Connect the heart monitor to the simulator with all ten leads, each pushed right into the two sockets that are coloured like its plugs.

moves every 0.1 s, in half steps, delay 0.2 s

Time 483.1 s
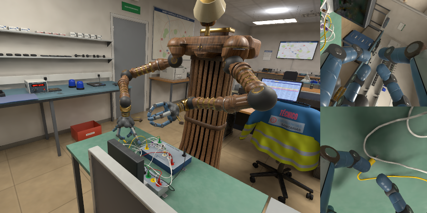C518 R444655526500600500438500422022t500479663i644500659m500521663r356500659e429551624 L491592473411528463527466410034t500529678i525500677m500475677r475500677e611541420

hold
hold
hold
R496510507500502500500
R492520511502506501500
R491528513500510500500
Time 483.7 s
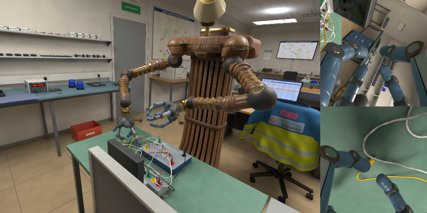C518 R444655526500600500438500422022t500479663i644500659m500521663r356500659e429552624 L491592473412528463527466410038t500529679i528500679m500472679r472500679e611541420

R493532510500508500500
R496532507500504500500
R501528503
R501520503
R502512501
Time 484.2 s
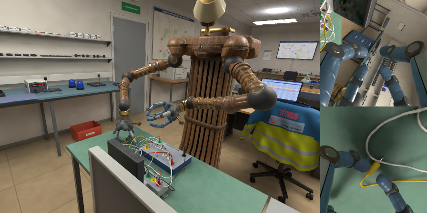C518 R441664528501600500433501425022t500479663i644500659m500521663r356500659e431557625 L491592473412528463527466410038t500529679i528500679m500472679r472500679e611541420

R505504498
R507500495
R507498495e498498487
R507498495e498498487
R509498496e499502488
